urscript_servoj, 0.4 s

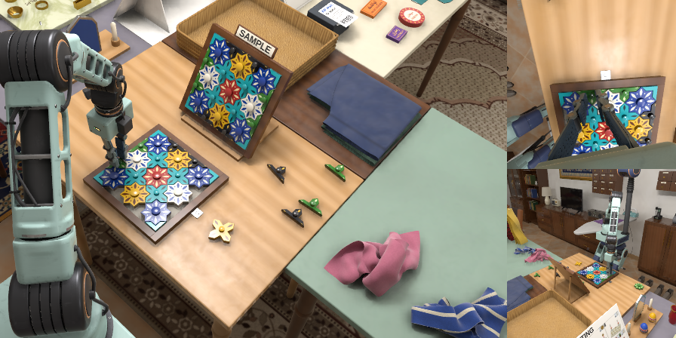R joints -49 42 -10 100 12 38 111, 411 337 51, 0 1 -100, 98 19 0, 20. Torso joints 347. Base. Camera -65 -393 1142, 50 33 -80, 65 -76 9
servoj([-0.8559, 0.7395, -0.1775, 1.7510, 0.2023, 0.6664, 1.9431])
rq_move(219)
set_torso([0.347])
set_base([0.000, 0.000, 0.0000])

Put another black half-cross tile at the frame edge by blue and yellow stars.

servoj([-0.7532, 0.6411, -0.1575, 1.8110, 0.1544, 0.6981, 1.7468])
rq_move(204)
